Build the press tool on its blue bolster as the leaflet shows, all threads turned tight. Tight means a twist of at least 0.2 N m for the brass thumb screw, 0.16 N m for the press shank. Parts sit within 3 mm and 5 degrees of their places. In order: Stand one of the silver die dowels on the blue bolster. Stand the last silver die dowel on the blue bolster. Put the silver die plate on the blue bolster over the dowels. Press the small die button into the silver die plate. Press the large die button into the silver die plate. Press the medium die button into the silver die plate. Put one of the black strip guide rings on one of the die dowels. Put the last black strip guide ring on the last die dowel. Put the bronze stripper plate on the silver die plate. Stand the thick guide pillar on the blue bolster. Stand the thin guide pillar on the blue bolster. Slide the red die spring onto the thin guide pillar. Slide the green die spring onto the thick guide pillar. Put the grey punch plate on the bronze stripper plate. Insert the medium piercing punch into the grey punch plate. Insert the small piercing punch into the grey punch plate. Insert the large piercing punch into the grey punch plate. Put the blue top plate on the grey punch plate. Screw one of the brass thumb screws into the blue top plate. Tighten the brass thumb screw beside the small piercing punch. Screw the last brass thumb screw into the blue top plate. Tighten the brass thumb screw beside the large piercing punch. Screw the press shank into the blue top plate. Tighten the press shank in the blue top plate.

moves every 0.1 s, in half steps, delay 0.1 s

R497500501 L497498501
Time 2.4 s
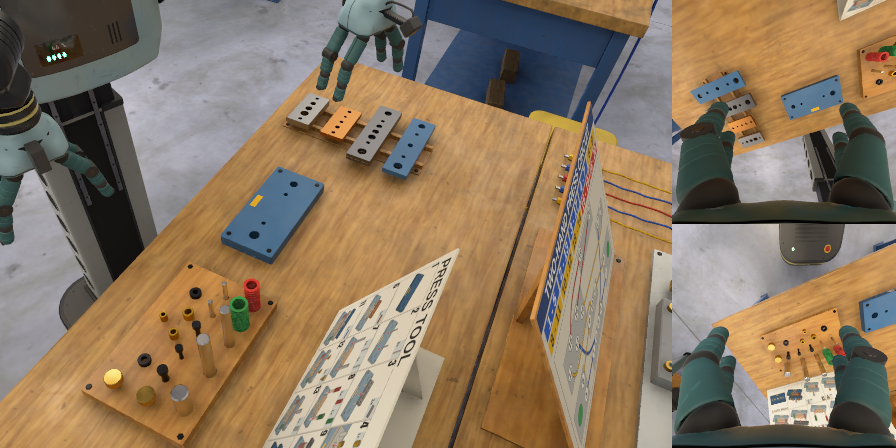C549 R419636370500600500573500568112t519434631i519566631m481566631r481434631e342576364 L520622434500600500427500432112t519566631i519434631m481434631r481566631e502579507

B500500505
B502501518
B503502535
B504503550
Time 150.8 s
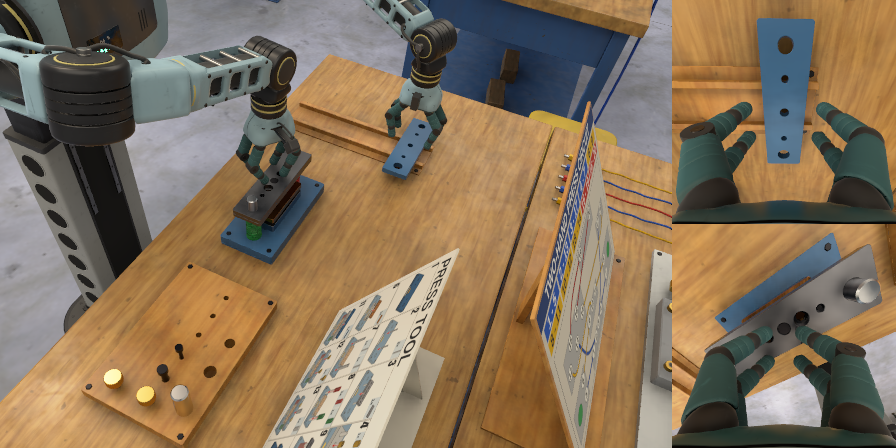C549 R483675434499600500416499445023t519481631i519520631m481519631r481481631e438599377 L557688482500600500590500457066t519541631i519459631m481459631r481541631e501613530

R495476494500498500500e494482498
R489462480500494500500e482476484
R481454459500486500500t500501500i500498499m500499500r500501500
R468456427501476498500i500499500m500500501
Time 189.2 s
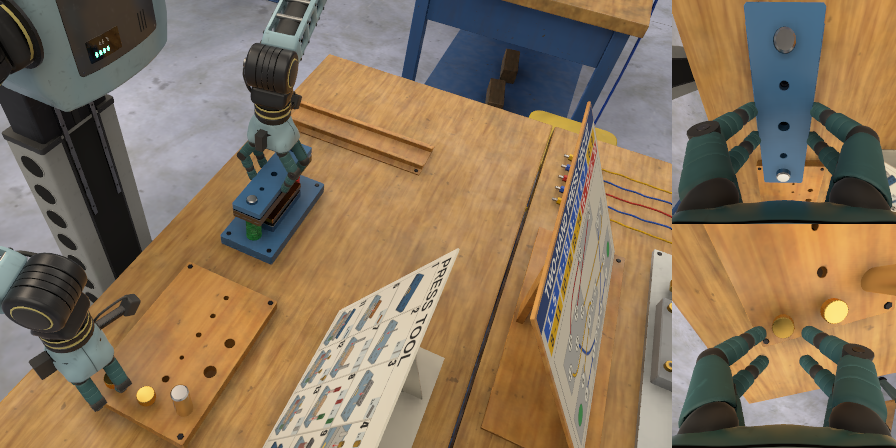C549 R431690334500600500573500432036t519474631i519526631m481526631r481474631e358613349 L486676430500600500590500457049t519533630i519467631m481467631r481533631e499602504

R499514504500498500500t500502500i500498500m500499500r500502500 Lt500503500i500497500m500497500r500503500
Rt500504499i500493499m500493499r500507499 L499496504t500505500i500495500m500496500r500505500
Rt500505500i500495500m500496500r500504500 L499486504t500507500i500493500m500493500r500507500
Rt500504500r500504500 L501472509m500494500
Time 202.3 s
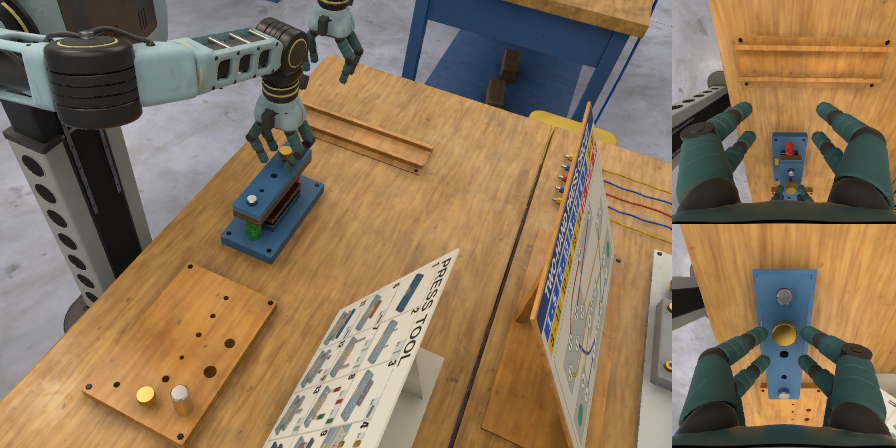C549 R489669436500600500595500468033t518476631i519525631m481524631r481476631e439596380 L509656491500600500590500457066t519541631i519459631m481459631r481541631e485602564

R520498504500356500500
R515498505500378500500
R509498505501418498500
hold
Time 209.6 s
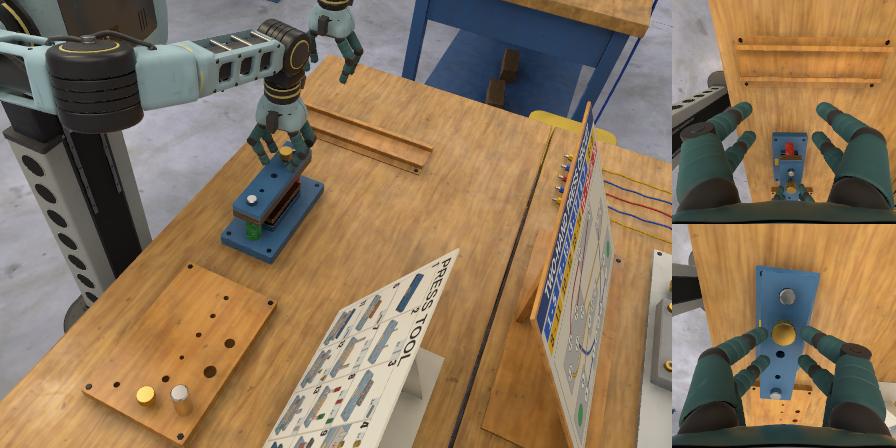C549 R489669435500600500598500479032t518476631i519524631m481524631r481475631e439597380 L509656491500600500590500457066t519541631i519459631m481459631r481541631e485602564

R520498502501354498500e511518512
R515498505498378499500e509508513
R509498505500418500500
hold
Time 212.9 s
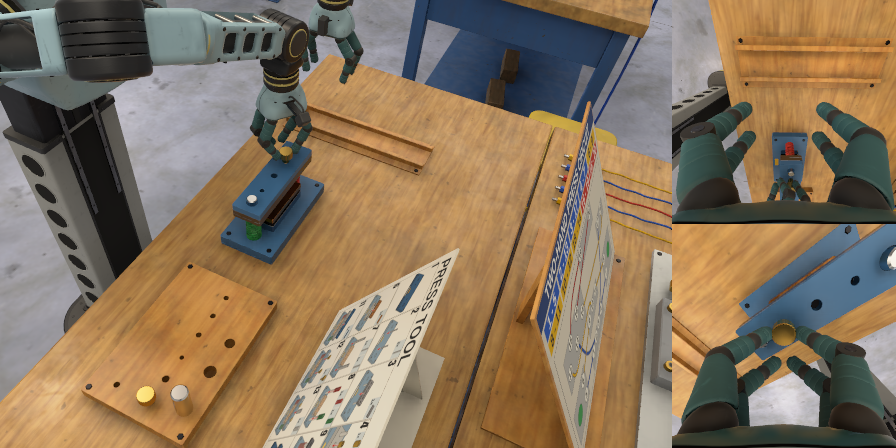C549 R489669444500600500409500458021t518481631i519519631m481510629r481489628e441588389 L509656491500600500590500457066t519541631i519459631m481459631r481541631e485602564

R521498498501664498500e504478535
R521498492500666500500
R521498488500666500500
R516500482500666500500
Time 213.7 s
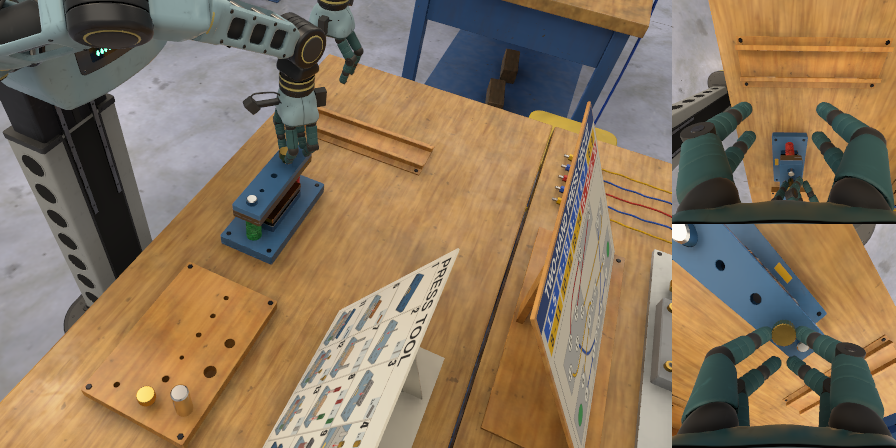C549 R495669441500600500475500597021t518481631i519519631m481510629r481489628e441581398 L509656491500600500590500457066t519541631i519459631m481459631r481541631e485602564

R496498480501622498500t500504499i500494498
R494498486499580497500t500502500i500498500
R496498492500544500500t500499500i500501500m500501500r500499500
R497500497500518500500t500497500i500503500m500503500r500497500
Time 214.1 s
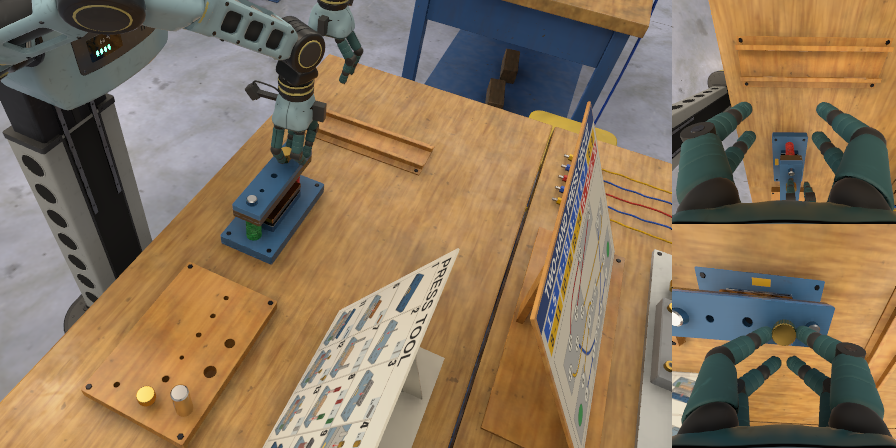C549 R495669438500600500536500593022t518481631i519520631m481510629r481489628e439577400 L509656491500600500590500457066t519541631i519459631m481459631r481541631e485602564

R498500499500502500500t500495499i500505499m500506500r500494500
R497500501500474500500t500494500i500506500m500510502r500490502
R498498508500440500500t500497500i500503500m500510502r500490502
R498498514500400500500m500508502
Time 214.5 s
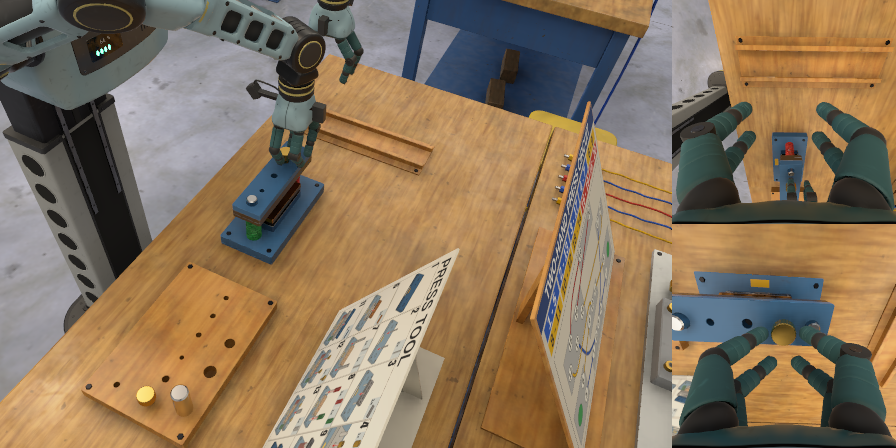C549 R495670438500600500534500594033t518475631i519524631m481517629r481482629e439576401 L509656491500600500590500457066t519541631i519459631m481459631r481541631e485602564

R498498520500370500500m500505501r500495501
R495500524500350500500
R489500522500340500500
R483500520500338500500m500501500e507526483
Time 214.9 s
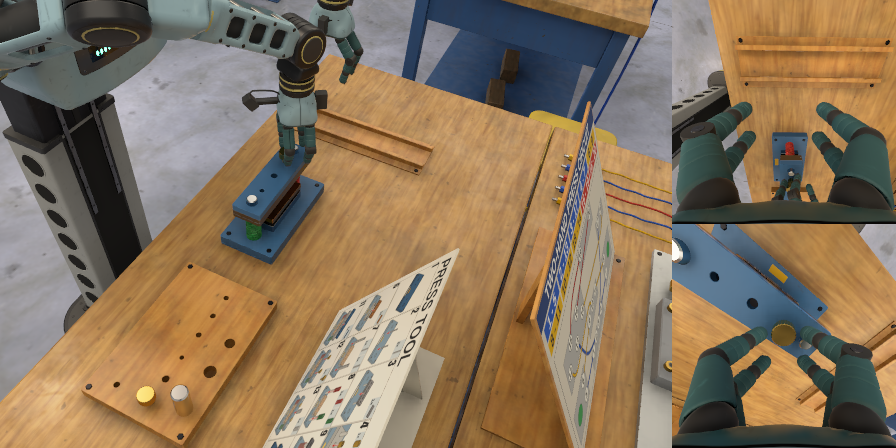C549 R495670441500600500468500595033t518475631i519525631m481523631r481476631e441580398 L509656491500600500590500457066t519541631i519459631m481459631r481541631e485602564

R480498517501336498500
R477498514501336498500
R474498509500336500500
R472500502500336500500
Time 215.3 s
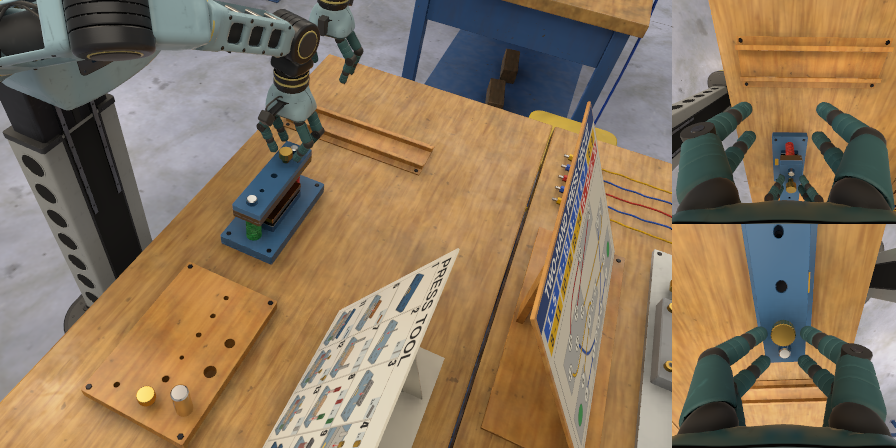C549 R492669444500600500407500536033t518475631i519525631m481524631r481476631e442584395 L509656491500600500590500457066t519541631i519459631m481459631r481541631e485602564

R471500497500336500500
R473500492500336500500
R474500488500336500500e494520467
R478498483500334500500e493518469
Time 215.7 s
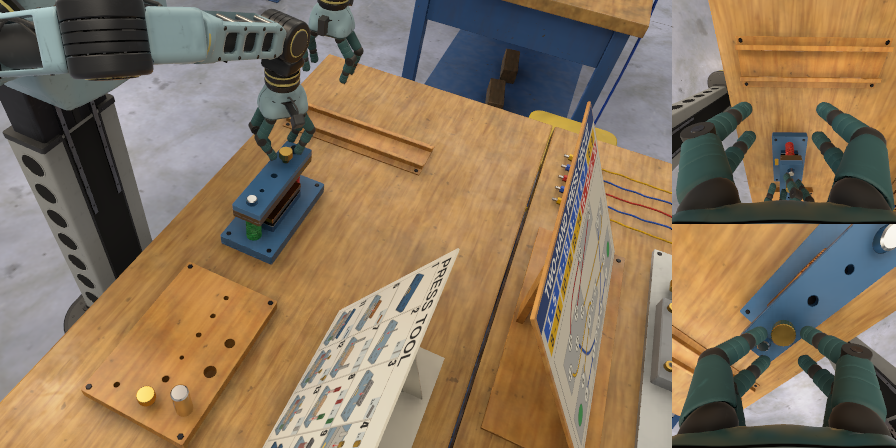C549 R488669444500600500412500452033t518475631i519525631m481524631r481476631e441588390 L509656491500600500590500457066t519541631i519459631m481459631r481541631e485602564

R482498478500336500500e492522466
R487498475500334500500e491522468
R492500472500336500500e492524470
R498500474500336500500
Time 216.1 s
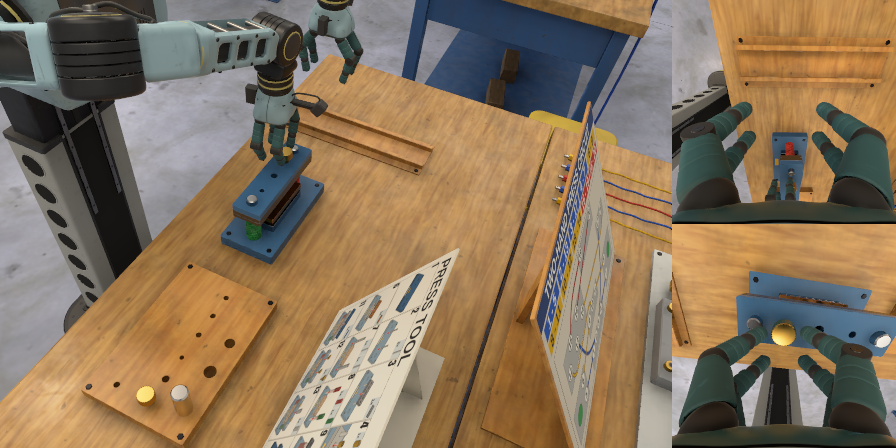C549 R486669441500600500482500402033t518475631i519525631m481524631r481476631e440591385 L509656491500600500590500457066t519541631i519459631m481459631r481541631e485602564

R504500474500336500500
R509500478500336500500
R515498479500336500500
R518500483500336500500e504524495
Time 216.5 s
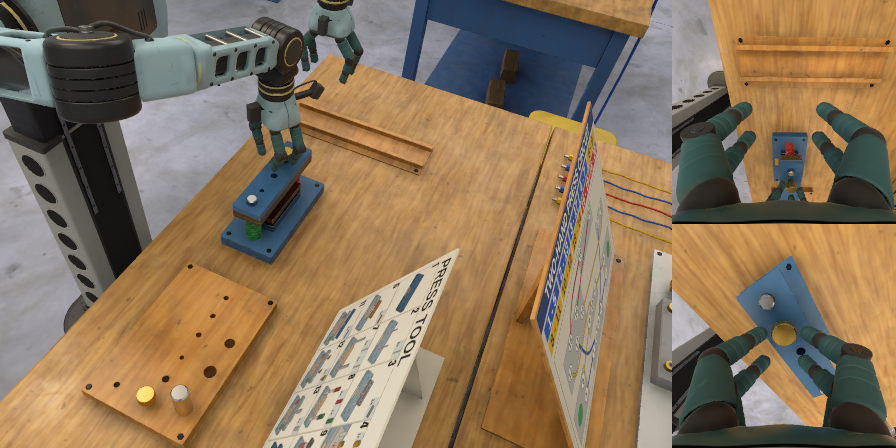C549 R487669437500600500564500423033t518475631i519525631m481524631r481476631e439594381 L509656491500600500590500457066t519541631i519459631m481459631r481541631e485602564

R521498488500334500500e504520499
R521500494500334500500e508520507
R521500500500338500500e510520509
R520500504500354500500
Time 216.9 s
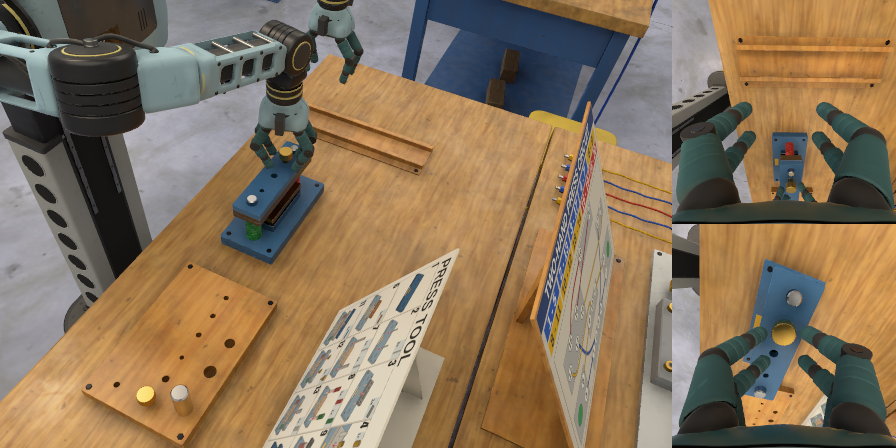C549 R491669435500600500600500500033t518475631i519525631m481524631r481476631e440598380 L509656491500600500590500457066t519541631i519459631m481459631r481541631e485602564

R515498505501378498500
R510498503501418498500
hold
hold
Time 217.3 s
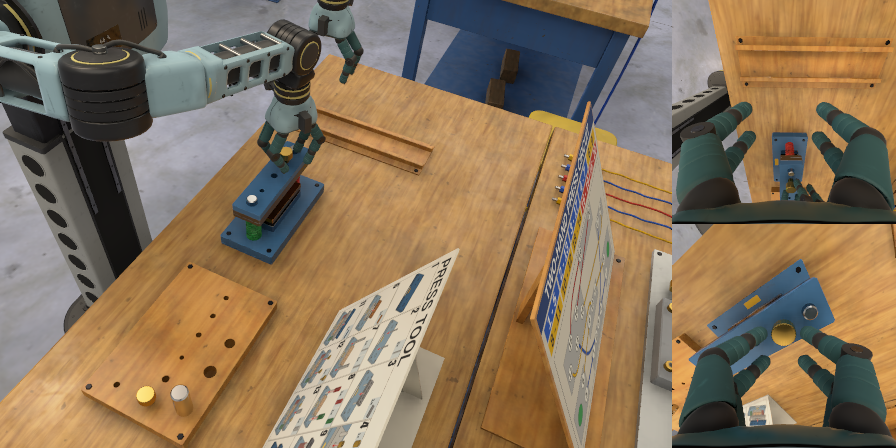C549 R493669436500600500581500558033t518475631i519525631m481524631r481476631e441600381 L509656491500600500590500457066t519541631i519459631m481459631r481541631e485601564

hold
hold
hold
R496500499500498500500t500506500i500494500m500495500r500505500
Rt500502500i500498500m500498500r500502500
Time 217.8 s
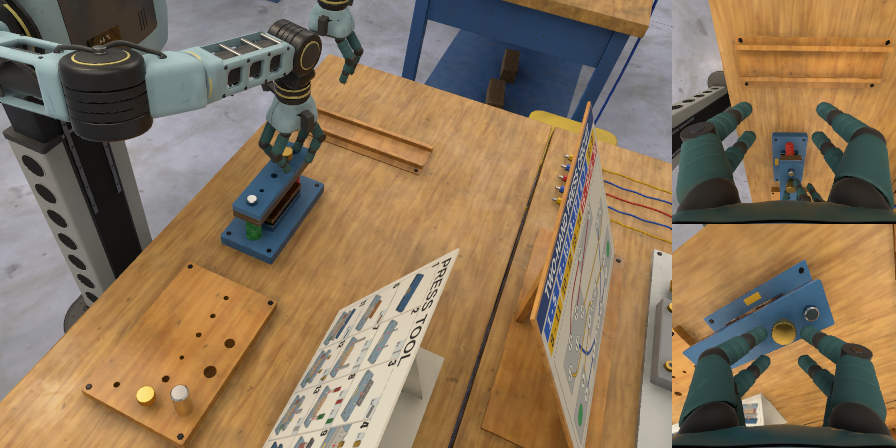C549 R494669436500600500579500562033t518475631i519525631m481524631r481476631e441601381 L509656491500600500590500457066t519541631i519459631m481459631r481541631e485601564

Rt500505498i500492498m500493498r500507498
R496500499500500500500t500505500i500495500m500496500r500504500
Rt500504500
R496498499500506500500t500498501i500502500m500498501r500502501
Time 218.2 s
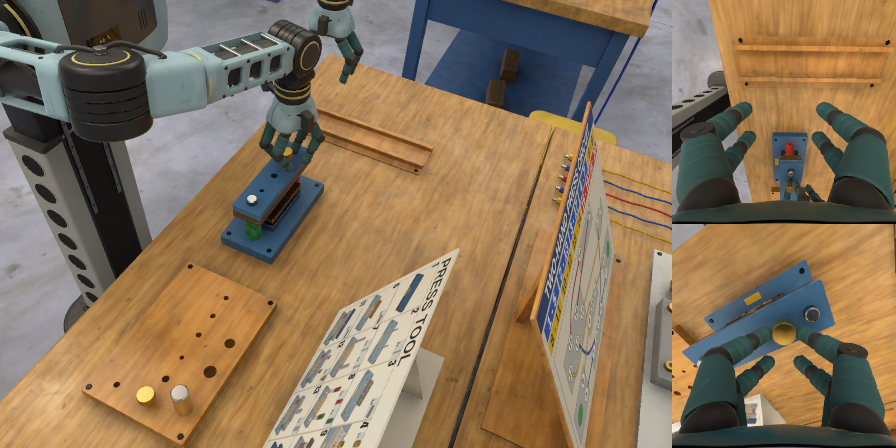C549 R493669436500600500578500562023t518481631i519520631m481518630r481482630e441601381 L509656491500600500590500457066t519541631i519459631m481459631r481541631e485601564

R492500498500530500500m500497501r500503501
R489500495500562500500t500503500i500495499m500498500r500502500
R483500495500600500500t500507498i500489497m500494497r500506497
R476498495500630500500t500507498
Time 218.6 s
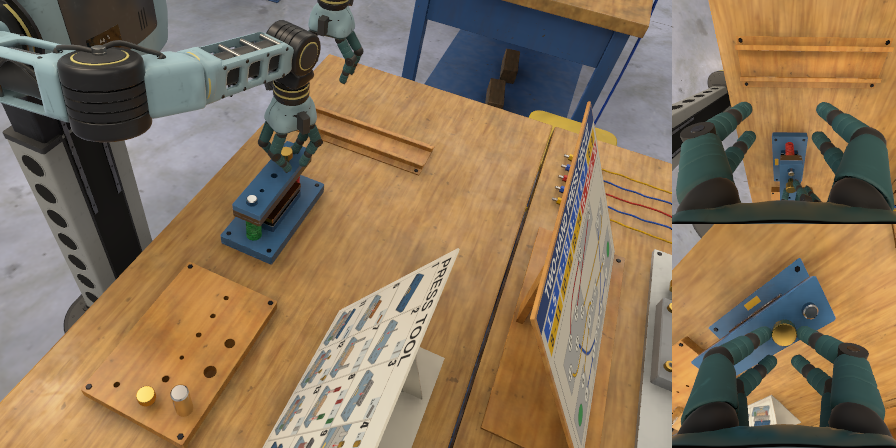C549 R493670436500600500585500552025t518480631i519521631m481516631r481484631e441601381 L509656491500600500590500457066t519541631i519459631m481459631r481541631e485601564

R473498498500650500500t500507498i500490498m500495498r500505498e492480493
R472498502500660500500e492474498
R472498508500664500500
R476498511500664500500
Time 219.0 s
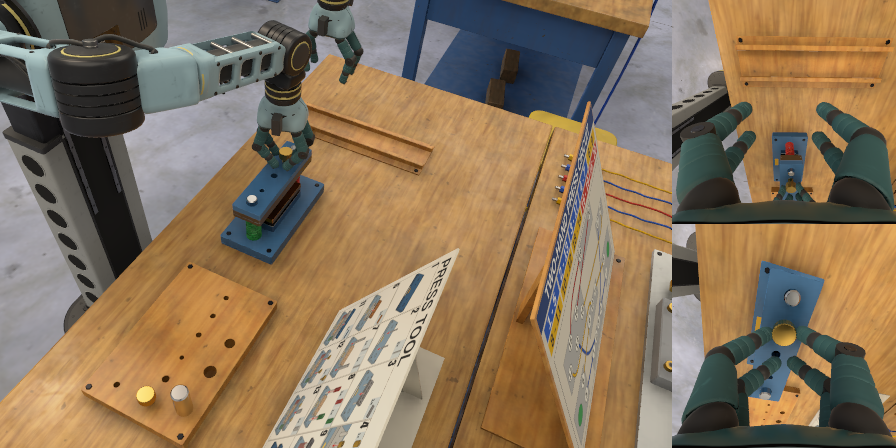C549 R489670436500600500596500472021t518482631i519519631m481511628r481489628e440598380 L509656491500600500590500457066t519541631i519459631m481459631r481541631e485602564

R478498516500666500500
R483500520500666500500
R489498524500666500500e506476523
R493498523500664500500e508476528
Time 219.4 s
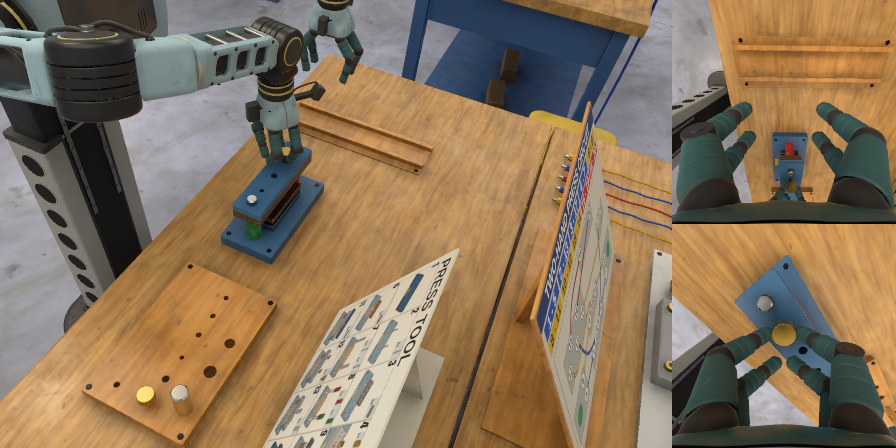C549 R486670438500600500539500408021t518482631i519519631m481510628r481490628e439594381 L509656491500600500590500457066t519541631i519459631m481459631r481541631e485602564

R499500525500664500500e508476530
R503500524501664498500e509478532
R508500521501666498500e510480535
R514498517501666498500e508480534
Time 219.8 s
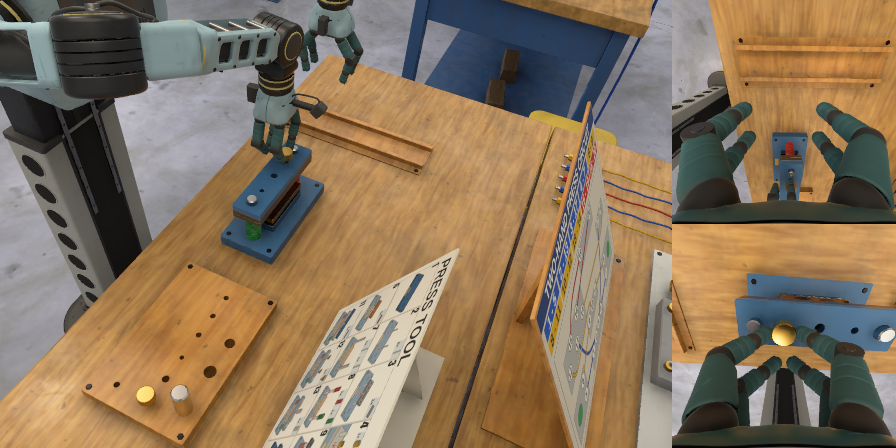C549 R486670442500600500454500411021t518482631i519519631m481510628r481490628e440591385 L509656491500600500590500457066t519541631i519459631m481459631r481541631e485602564

R517498514500666500500e508480536
R520498508500664500500
R522500503501664498500
R523500499501664498500
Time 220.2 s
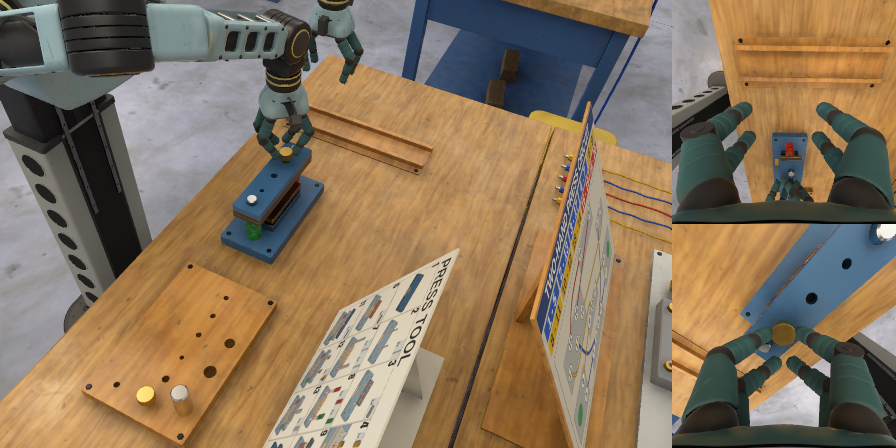C549 R490670444499600500402499478021t518481631i519519631m481510628r481490628e442587391 L509656491500600500590500457066t519541631i519459631m481459631r481541631e485602564

R521500492501666498500
R521498488500666500500
R516498482500664500500
R513498479500664500500e496474526
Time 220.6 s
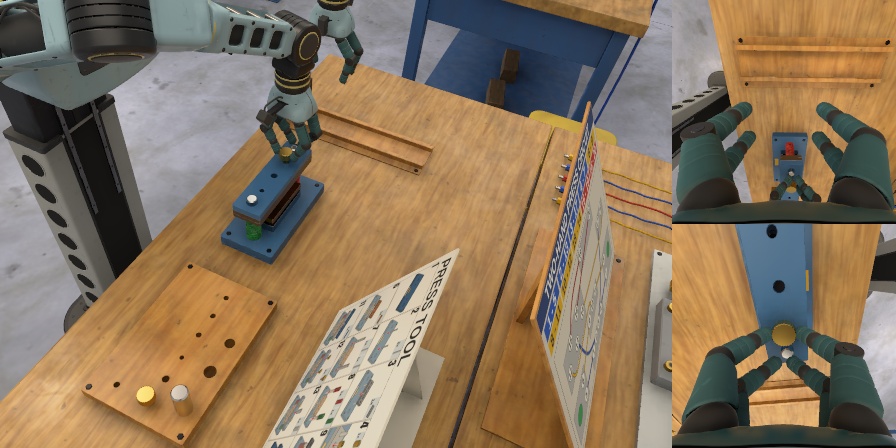C549 R493670444500600500421500562021t518482631i519519631m481510628r481490628e442585395 L509656491500600500590500457066t519541631i519459631m481459631r481541631e485602564

R508498475501664498500
R501498475501662498500
R497498476498646499500
R496500480500622500500t500504499i500493498
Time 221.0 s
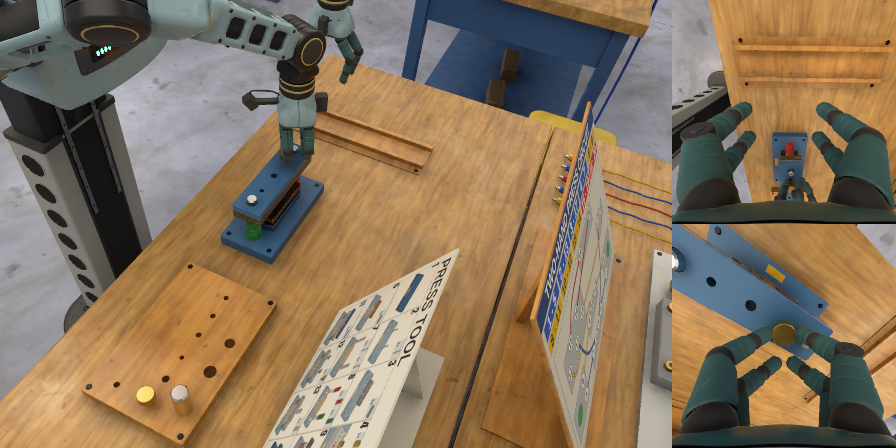C549 R495670441500600500486500599021t518482631i519519631m481510628r481490628e441580398 L509656491500600500590500457066t519541631i519459631m481459631r481541631e485602564

R496498486500582500500t500501500i500498499
Rt500499500i500501500m500501500r500499500
Rt500497500i500503500m500503500r500497500
R496500499500502500500t500495500i500505500m500506501r500494501
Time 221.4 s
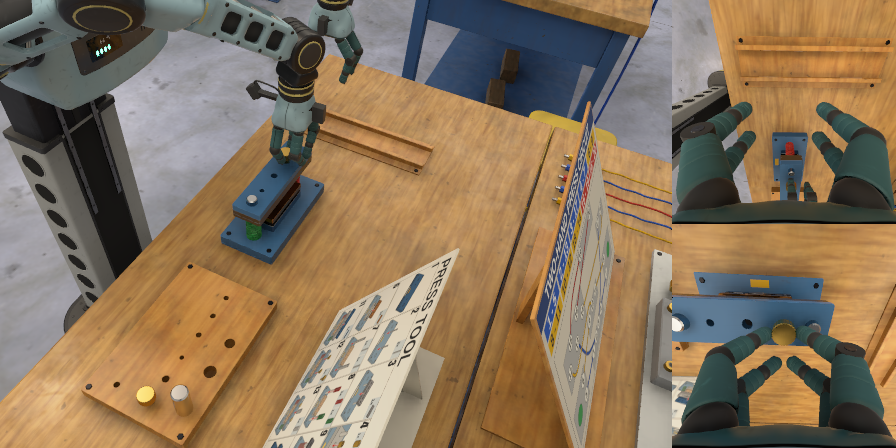C549 R495670438500600500539500592024t518480631i519520632m481511628r481490628e439577400 L509656491500600500590500457066t519541631i519459631m481459631r481541631e485602564

R497500503500474500500t500494500i500506500m500510502r500490502
R500500508500444500500t500497500i500503500m500510502r500490502
R500498515500406500500m500508502r500492502
R499498518500378500500m500505501r500495501
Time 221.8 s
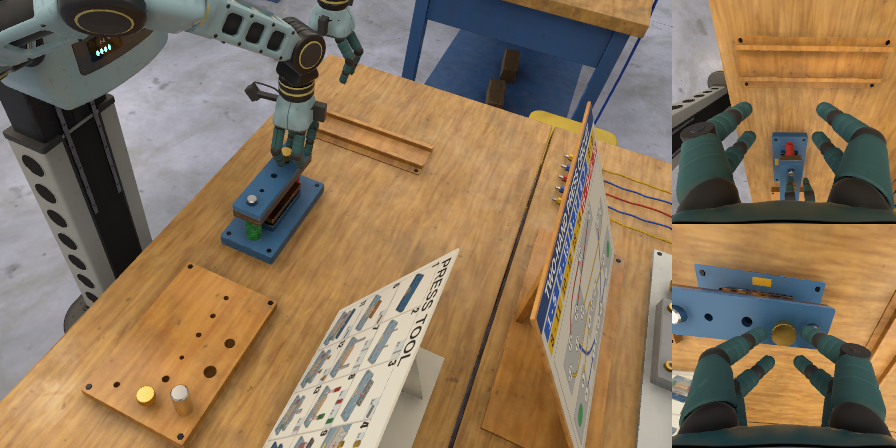C549 R495670439500600500525500597034t518475631i519525632m481520630r481480630e440577400 L509656491500600500590500457066t519541631i519459631m481459631r481541631e485602564

R494500521500360500500m500503501r500497501
R490500520500350500500m500502500r500498500
R486500519501348498500
R482498517501346498500t501500500r500499500
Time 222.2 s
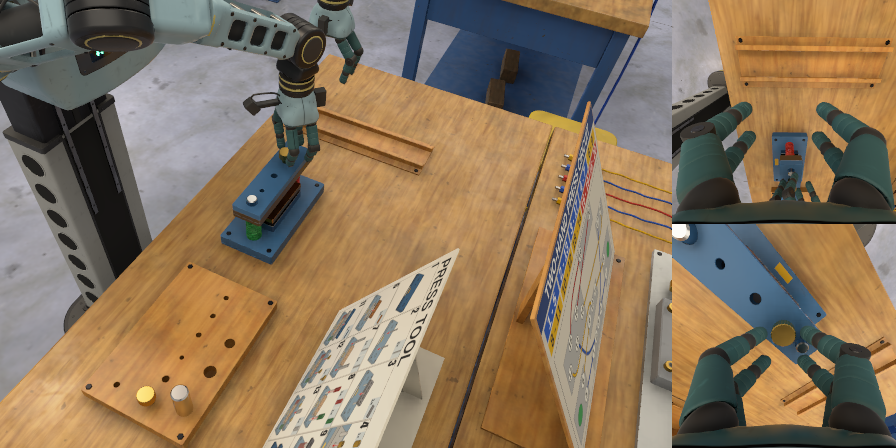C549 R495670442500600500463500593034t518475631i519525632m481523631r481477631e441582397 L509656491500600500590500457066t519541631i519459631m481459631r481541631e485602564

R479498514501346498500i500500499
R476498511500346500500
R473500506500346500500
R473500500500346500500e499518477
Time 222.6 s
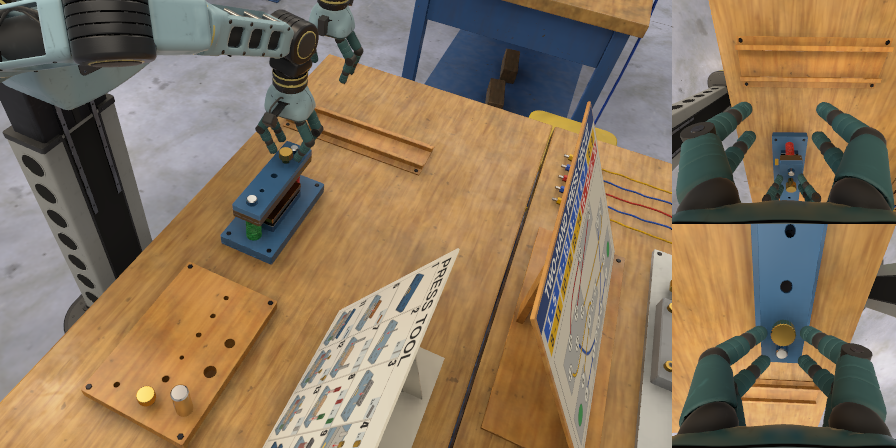C549 R492670444500600500403500526034t519475631i519525631m481524631r481476631e442585394 L509656491500600500590500457066t519541631i519459631m481459631r481541631e485602564

R475500494500346500500
R476498490500346500500
R477498487500346500500
R480500483500346500500
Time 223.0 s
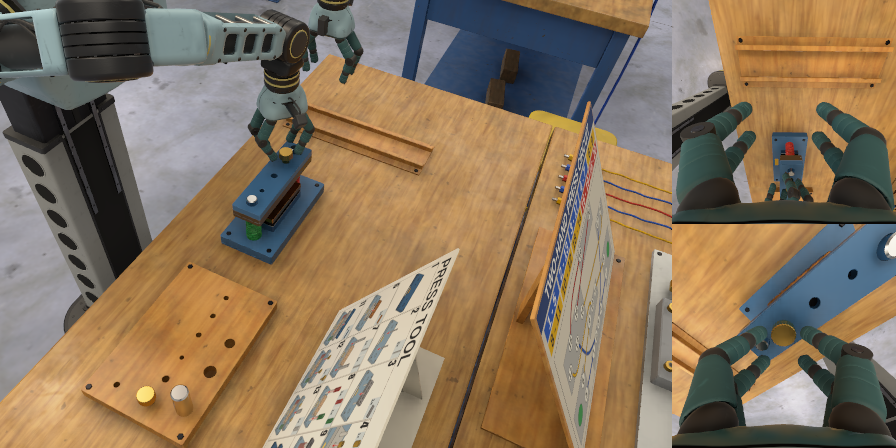C549 R488670444500600500415500447034t519475631i519525631m481524631r481476631e441588389 L509656491500600500590500457066t519541631i519459631m481459631r481541631e485602564

R484500478500346500500
R488500477500346500500e492522470
R493498475500346500500e492520472
R497498476500346500500e493518477
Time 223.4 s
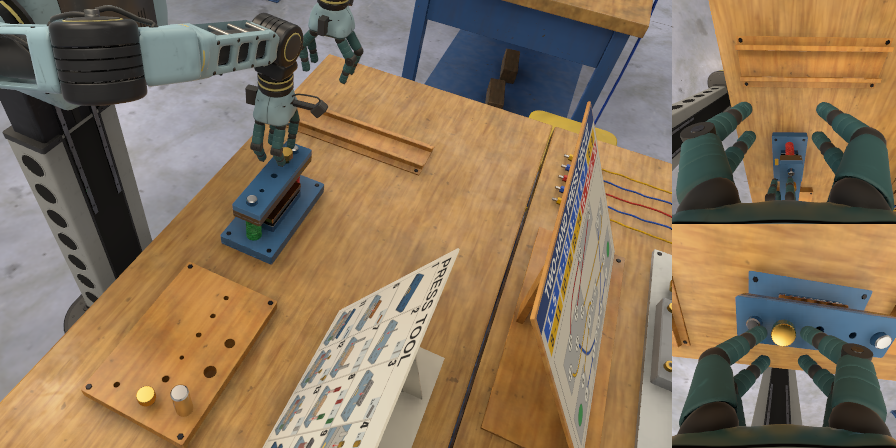C549 R486670441500600500481500402034t519475631i519525631m481524631r481476631e440592384 L509656491500600500590500457066t519541631i519459631m481459631r481541631e485602564

R501500475500346500500e495518482
R507500477500350500500e496520484
R510500482500366500500
R509500486500388500500
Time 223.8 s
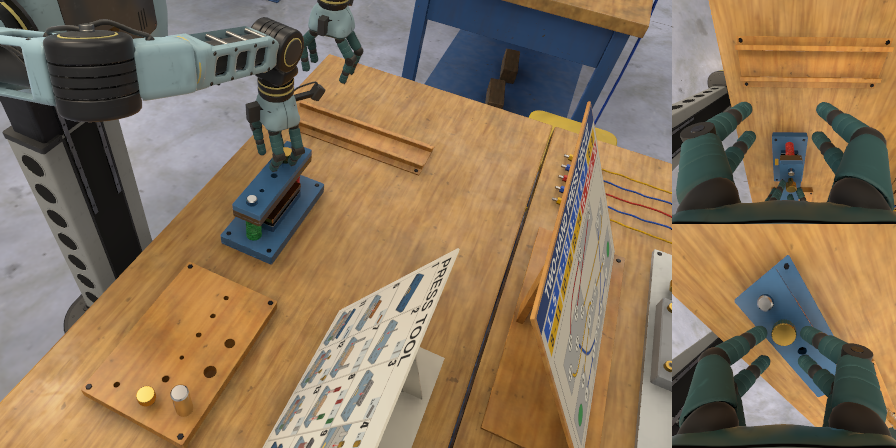C549 R487670437500600500558500419034t519475631i519525631m481524631r481476631e439594381 L509656491500600500590500457066t519541631i519459631m481459631r481541631e485602564

R505498489500424500500
hold
R499498497500482500500
hold
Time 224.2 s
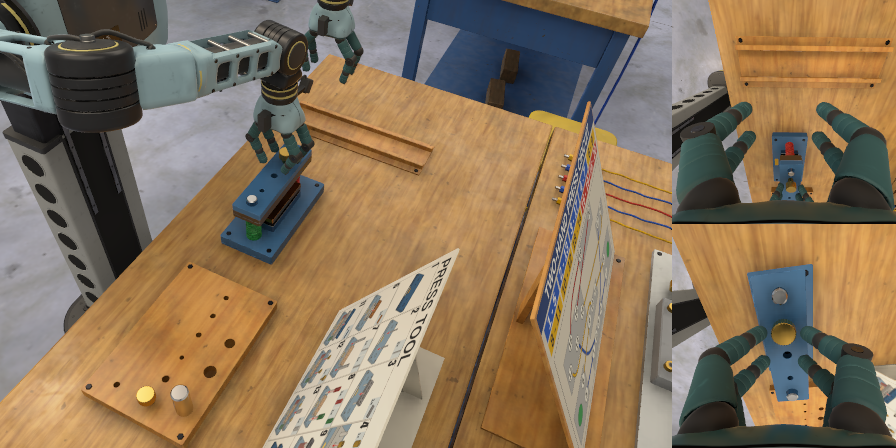C549 R488670436500600500586500449034t519475631i519525631m481524631r481476631e439596380 L509656491500600500590500457066t519541631i519459631m481459631r481541631e485602564

hold
hold
Rt500506499i500495500m500495500r500505500
R498500499500498500500i500490500m500490500
Rt500506500m500496500r500505500
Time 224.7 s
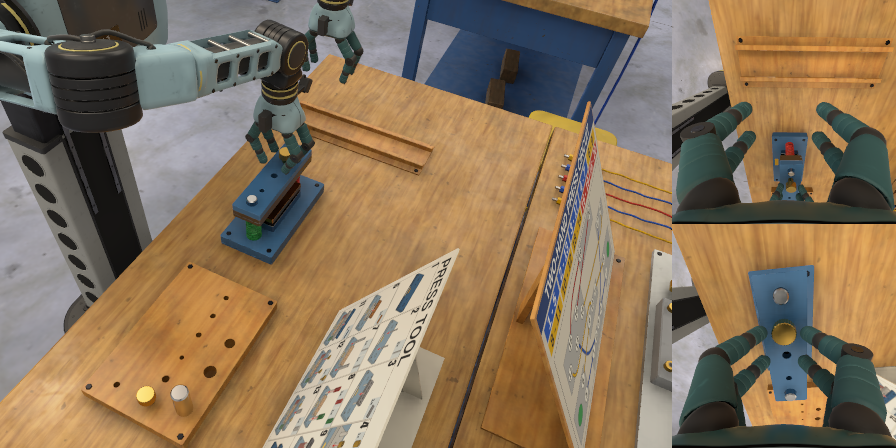C549 R488670436500600500587500450032t519476631i519524631m481524631r481477631e439597380 L509656491500600500590500457066t519541631i519459631m481459631r481541631e485602564

R496500499500500500500t500504500i500496500m500495500r500505500
Rt500499500i500501500m500497500r500505500
R496500501500506500500t500502499i500496499m500498499r500502499
R493500502500528500500t500505498i500490497m500494498r500505498
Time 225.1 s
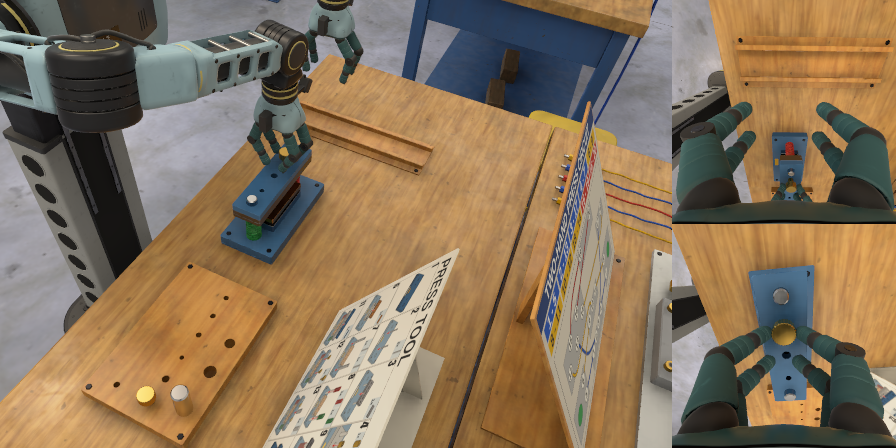C549 R488670436500600500587500450023t519480631i519520631m481517631r481482631e439597380 L509656491500600500590500457066t519541631i519459631m481459631r481541631e485602564

R490498505500556500500i500489497m500494498r500506498
R486498510501592498500t500505499
R485498514501618498500r500503499
R486498519501636498500e504480516
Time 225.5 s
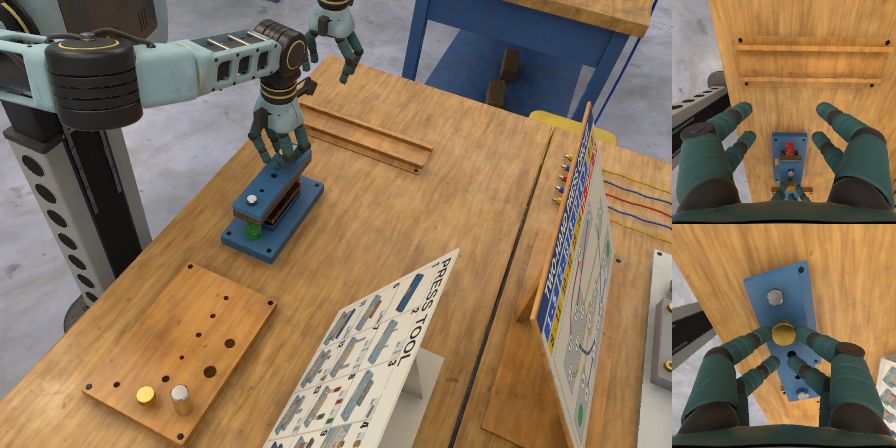C549 R487670437500600500573500431022t519481631i519519631m481511629r481488629e439596380 L509656491500600500590500457066t519541631i519459631m481459631r481541631e485602564

R489498522500646500500e506480521
R493498523500650500500e507476525
R499498523500652500500e508480528
R504498522500650500500e510480530
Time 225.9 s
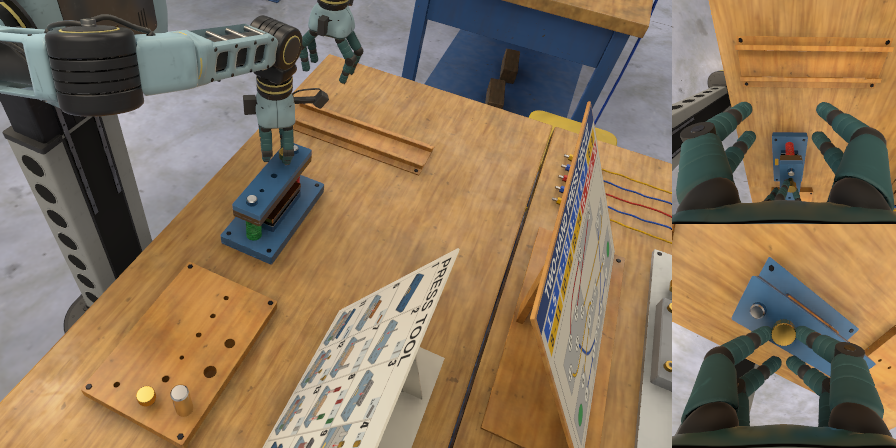C549 R486670440500600500507500400022t519481631i519519631m481510629r481489629e440593383 L509656491500600500590500457066t519541631i519459631m481459631r481541631e485602564

R508500521500650500500e509482532
R511498518501650498500
R514498515501652498500
R518498510501652498500
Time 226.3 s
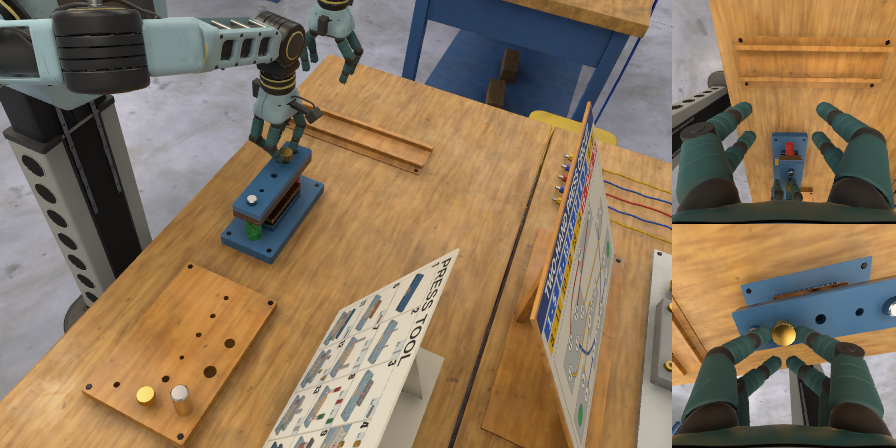C549 R487670443500600500433500426022t519481631i519519631m481510629r481489629e441590387 L509656491500600500590500457066t519541631i519459631m481459631r481541631e485602564

R519498506500652500500
R520498502500650500500
R521498498500650500500e505482531
R519498491500650500500e501478530
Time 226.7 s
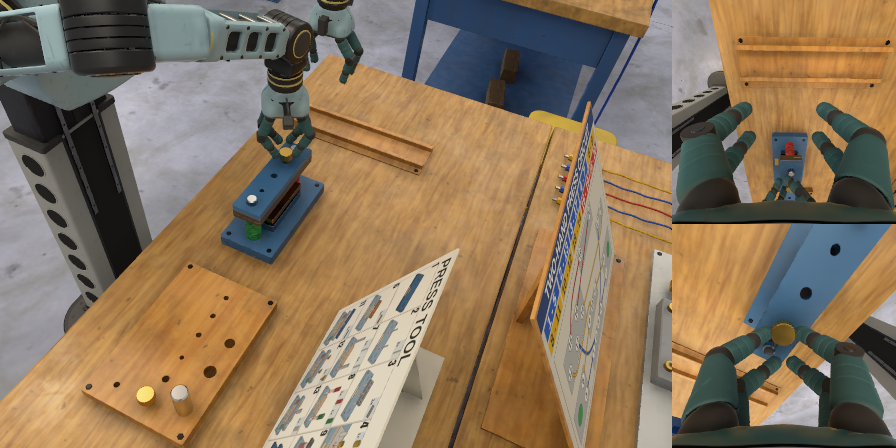C549 R490670445500600500400500497021t519481631i519519631m481510629r481489629e442587392 L509656491500600500590500457066t519541631i519459631m481459631r481541631e485602564

R518498489500650500500
R515498484501652498500
R512498481501652498500
R507498477500652500500
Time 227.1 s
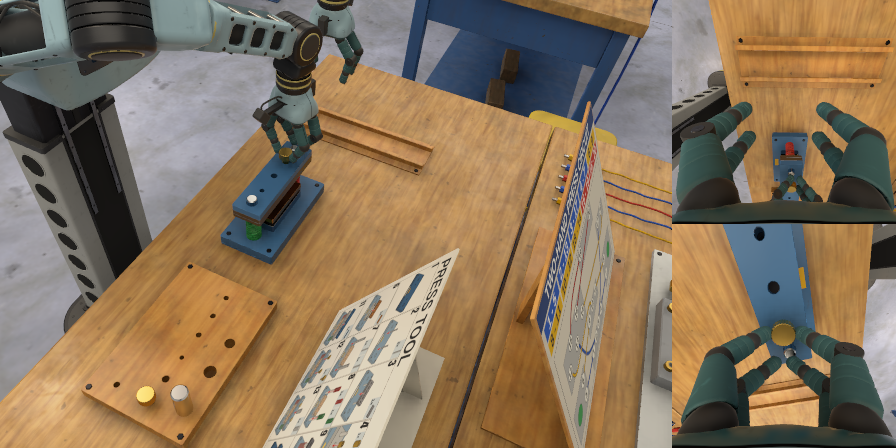C549 R494670443500600500428500570021t519481631i519518631m481510629r481489629e442584396 L509656491500600500590500457066t519541631i519459631m481459631r481541631e485602564

R503498476500648500500
R500498479500632500500
R498498480500610500500t500504499i500493498
R498500487500574500500t500501500i500498499
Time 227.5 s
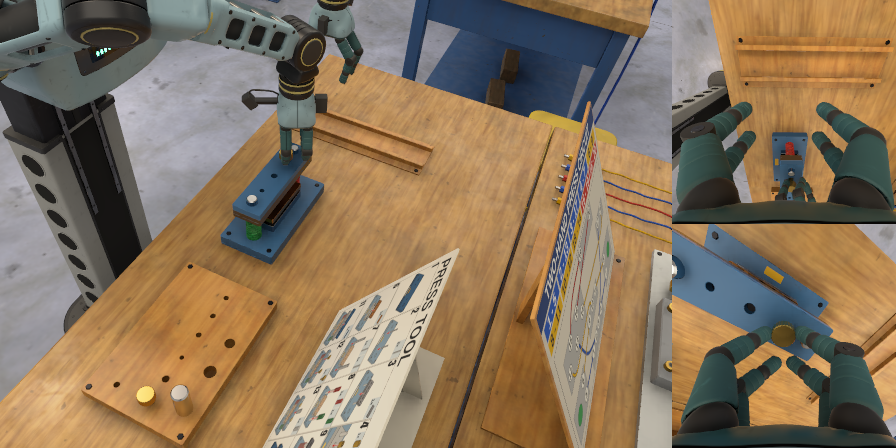C549 R495670440500600500499500600021t519481631i519518631m481510629r481489629e441580398 L509656491500600500590500457066t519541631i519459631m481459631r481541631e485602564

Rt500499500i500501500m500501500r500499500
Rt500497500i500503500m500504500r500496500
R496498499500502500500t500495500i500505500m500506501r500494501
R497498503500474500500t500494500i500505500m500511502r500490502
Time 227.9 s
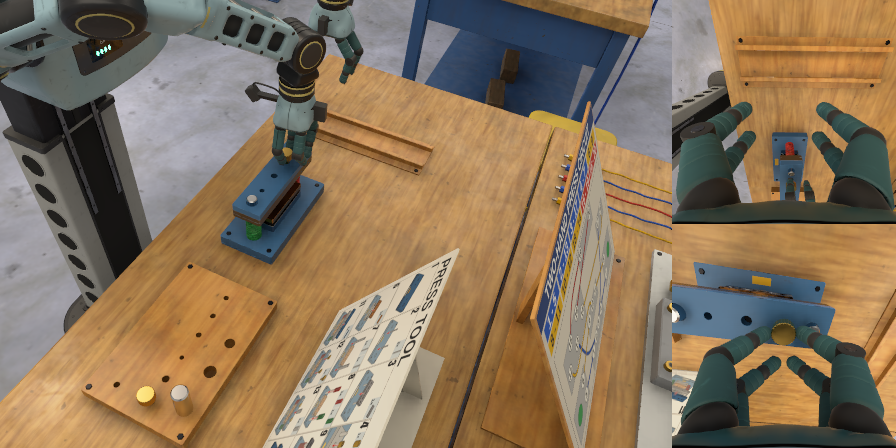C549 R495670439500600500530500595025t519479631i519520632m481511629r481488629e440578399 L509656491500600500590500457066t519541631i519459631m481459631r481541631e485602564

R498498508500446500500t500497500m500510502r500491502
R498500512500424500500m500508501r500492501
R498500512500418500500t500501500r500495501
R497498510500436500500
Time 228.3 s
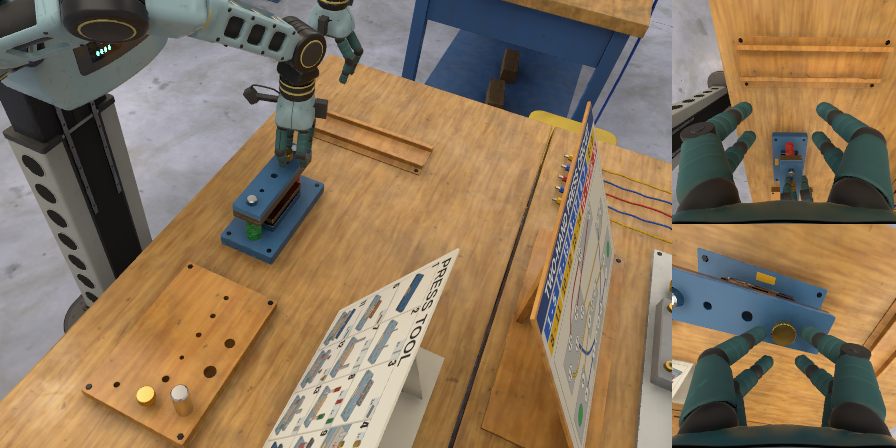C549 R495670440500600500510500600034t519474631i519525632m481521631r481479631e440579398 L509656491500600500590500457066t519541631i519459631m481459631r481541631e485602564

R496498505m500502501
Ri500499499m500501500r500499500
hold
hold
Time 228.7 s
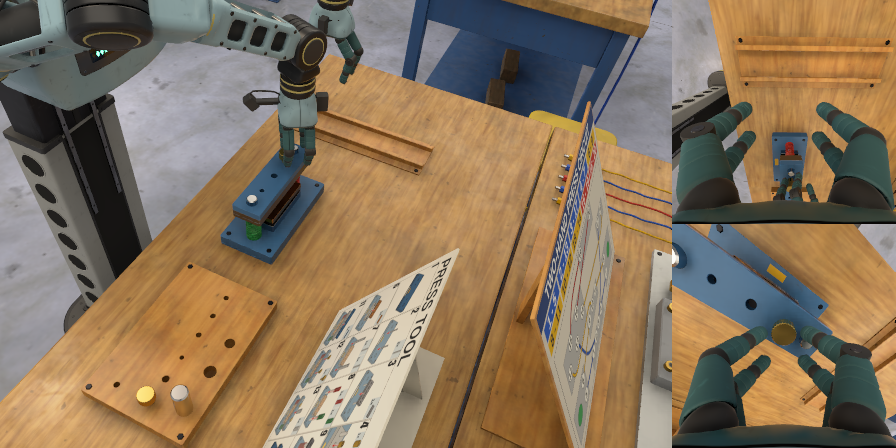C549 R495670441500600500482500598034t519475631i519525631m481524631r481476631e441581398 L509656491500600500590500457066t519541631i519459631m481459631r481541631e485602564

hold
Rt500506500i500495500m500494500r500506500
Rt500504499i500497499m500497499r500503499
Rt500511496i500484495m500484495r500516495
Rt500505500i500496500m500496500r500504500
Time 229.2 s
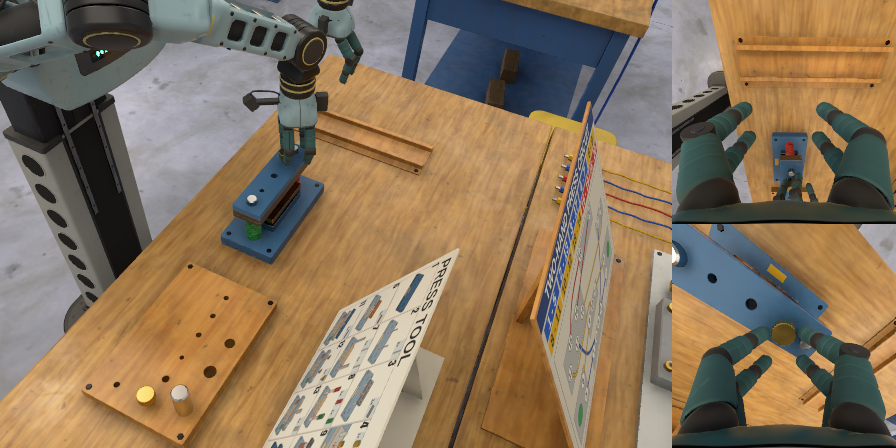C549 R495670441500600500482500598026t519479631i519521631m481521631r481479631e441581398 L509656491500600500590500457066t519541631i519459631m481459631r481541631e485602564

Rt500498501i500503501r500502501
Rm500501502r500500502
Rt500503499i500497499m500499500r500501500
R498500499501502498500t500514495i500481493m500483493r500517493
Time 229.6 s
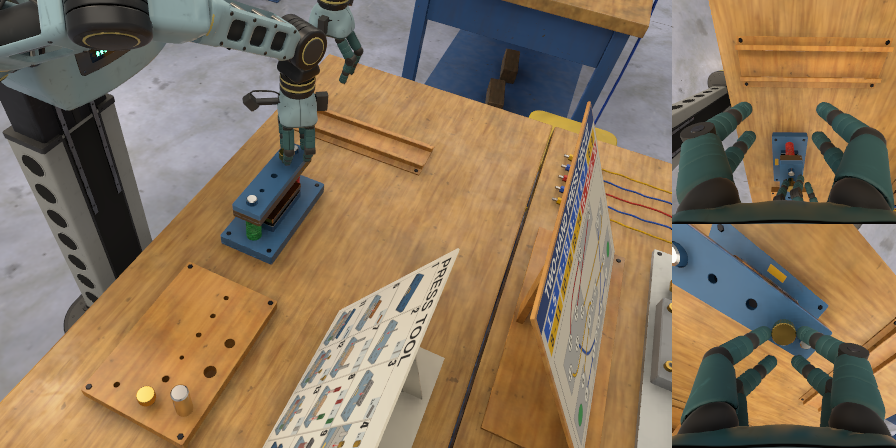C549 R495670441500600500482500598026t519479631i519521631m481516630r481484631e441581398 L509656491500600500590500457066t519541631i519459631m481459631r481541631e485602564

R497500497501510498500t500523490i500467485m500471484r500529484
R497498495500522500500t500526487i500464480m500469480r500531480
R498498493500536500500m500477484r500523484
R498498493500546500500i500464479m500476484r500524484
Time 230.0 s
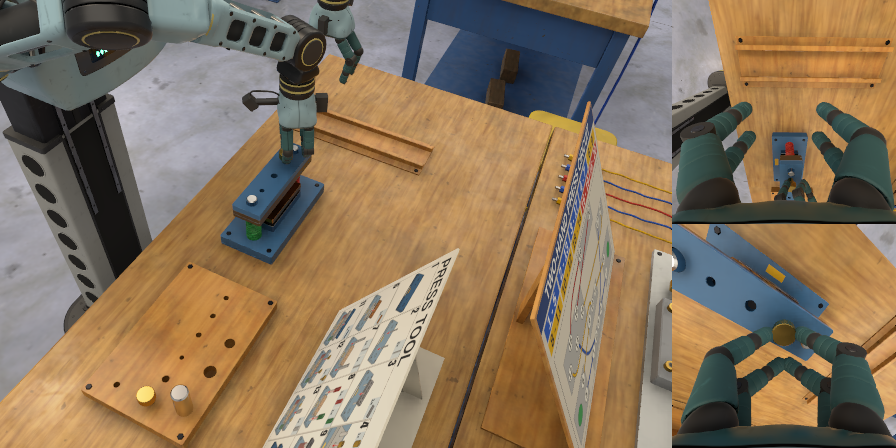C549 R495670440500600500488500599019t518483630i519518630m481505626r481495626e441581398 L509656491500600500590500457066t519541631i519459631m481459631r481541631e485602564

R497498491498554499500
R497498491498556499500
R497498491500552500500
R496498492500544500500
